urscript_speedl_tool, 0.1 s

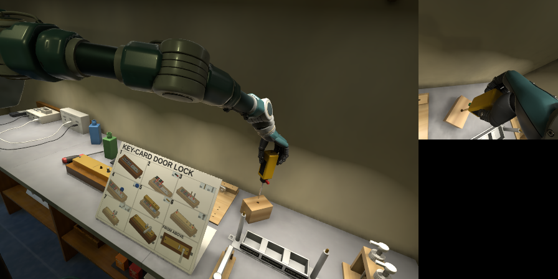R 264 364 653, 1 100 -1, 93 0 38, 36, tips 15 19 124, 20 70 126, 4 70 126, -13 69 122, -28 65 109. Base. Camera 637, 5 42 90, 99 -11 0

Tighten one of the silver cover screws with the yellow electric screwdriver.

speedl(in_tool([0.000, 0.000, 0.000, 0.00, 0.00, 0.00]), a=5)
rq_move(198)
set_thumb([0.000, 0.000, 0.000])
set_index([0.000, 0.000, 0.000])
set_middle([0.000, 0.000, 0.000])
set_ring([0.000, 0.000, 0.000])
set_little([0.000, 0.000, 0.000])
set_base([0.000, 0.000, 0.00])
